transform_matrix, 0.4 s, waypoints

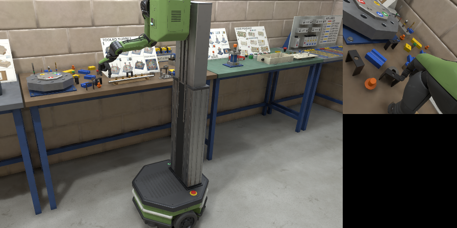R 310 -396 937, -3 -5 -100, 54 -84 2, 37, tips 16 11 124, 15 82 125, 6 44 74, -10 40 66. Base. Camera 727 1410 1472, -41 -81 -41, -90 44 3
matrix: 0.844 0.535 -0.031 0.310 0.534 -0.844 -0.048 -0.396 -0.052 0.024 -0.998 0.937; gripper: 0.037; thumb: 0.016 0.011 0.124; index: 0.015 0.082 0.125; middle: 0.006 0.044 0.074; ring: -0.010 0.040 0.066
base: 0.000 0.000 0.000

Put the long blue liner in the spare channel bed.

matrix: 0.844 0.535 -0.032 0.311 0.534 -0.844 -0.047 -0.396 -0.052 0.023 -0.998 0.936; gripper: 0.096; thumb: 0.015 -0.012 0.123; index: 0.024 0.106 0.125; middle: 0.006 0.104 0.125; ring: -0.010 0.040 0.065
